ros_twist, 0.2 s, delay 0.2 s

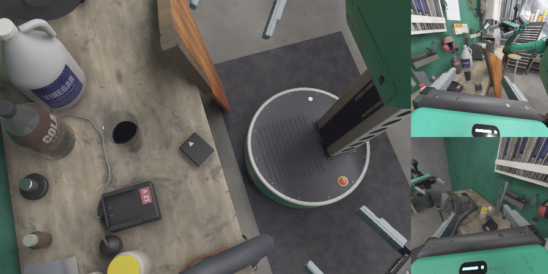R 453 -24 1427, 57 79 -22, 82 -52 25, 110. L 398 335 1364, 43 -89 -16, -90 -40 -17, 110. Camera 582 278 1900, -7 -26 -96, -96 28 0

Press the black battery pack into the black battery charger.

right_twist: {linear: {x: 0.001, y: -0.003, z: 0.098}, angular: {x: 0.00, y: 0.00, z: 0.00}}
right_gripper: {position: 0.110}
left_twist: {linear: {x: 0.000, y: -0.001, z: 0.096}, angular: {x: 0.00, y: 0.00, z: 0.00}}
left_gripper: {position: 0.110}
